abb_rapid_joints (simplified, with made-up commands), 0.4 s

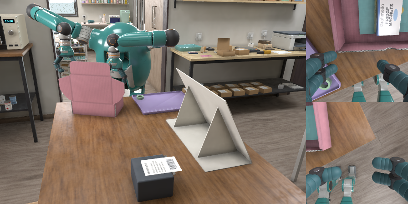R joints 151 81 -115 125 -76 69 -22, 450 -206 174, 14 0 -99, -1 -100 0, 42, tips 0 -30 129, 12 29 131, -12 29 130. L joints 118 56 -78 112 -84 86 -14, 461 75 126, 4 1 -100, -12 -99 -1, 62, tips 0 40 145, 12 -39 147, -12 -39 147. Torso joints 371. Base. Camera 1697 445 545, -92 -12 -38, -13 99 2
T_ROB_R: MoveAbsJ [151.0,80.6,-115.0,125.1,-75.6,69.5,-22.0], v10, fine, tool0;
T_ROB_R: g_MoveTo 41.9;
T_ROB_R: Set_thumb [0.0,-30.3,129.5];
T_ROB_R: Set_index [11.5,28.6,130.8];
T_ROB_R: Set_middle [-11.5,28.7,130.4];
T_ROB_L: MoveAbsJ [118.4,55.7,-78.0,111.8,-84.0,86.4,-14.4], v10, fine, tool0;
T_ROB_L: g_MoveTo 61.8;
T_ROB_L: Set_thumb [0.0,40.1,145.4];
T_ROB_L: Set_index [11.5,-38.9,146.7];
T_ROB_L: Set_middle [-11.5,-38.6,146.6];
Set_torso [371.1];
Set_base [0.0,0.0,0.0];

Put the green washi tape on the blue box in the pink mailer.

T_ROB_R: MoveAbsJ [151.1,80.6,-115.0,125.1,-75.5,69.6,-22.0], v10, fine, tool0;
T_ROB_R: g_MoveTo 42.0;
T_ROB_R: Set_thumb [0.0,-30.9,129.5];
T_ROB_R: Set_index [11.5,28.9,130.3];
T_ROB_R: Set_middle [-11.5,28.8,130.3];
T_ROB_L: MoveAbsJ [115.2,68.5,-77.2,125.3,-77.6,86.8,-19.8], v300, fine, tool0;
T_ROB_L: g_MoveTo 63.6;
T_ROB_L: Set_thumb [0.0,41.0,145.4];
T_ROB_L: Set_index [11.5,-39.9,146.7];
T_ROB_L: Set_middle [-11.5,-39.7,146.6];
Set_base [0.2,0.1,0.0];
